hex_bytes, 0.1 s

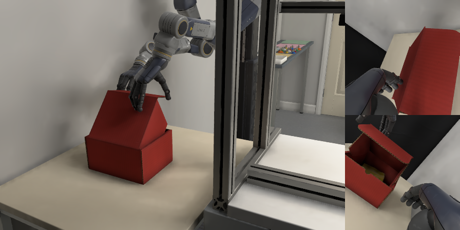R -165 394 1296, -12 94 -33, -43 -35 -84, 74, tips 15 2 124, 21 91 126, 4 92 125, -13 92 121, -27 92 108. L -69 322 1021, 19 98 4, 92 -20 34, 86, tips 15 3 124, 21 -100 126, 4 -96 125, -13 -97 122, -27 -97 106. Base. Camera 549, -1 34 94, 100 3 0

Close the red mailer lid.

8107AF7EC7E68087D939A8008008008008008008008008008008008008008008008177FD7F87B783F76B1F2800800800800800800800800800800800800800800800800800800
